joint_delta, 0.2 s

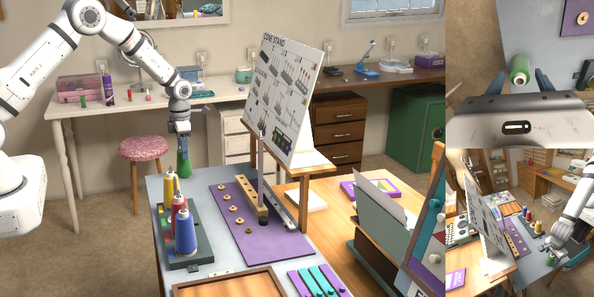R joints -19 45 93 0 42 21, 613 189 93, -1 0 -100, -4 -100 0, 66. Torso joints 504. Camera 355 -1150 671, 26 88 -39, 95 -30 -3

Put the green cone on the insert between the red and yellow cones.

R500519502500478500500
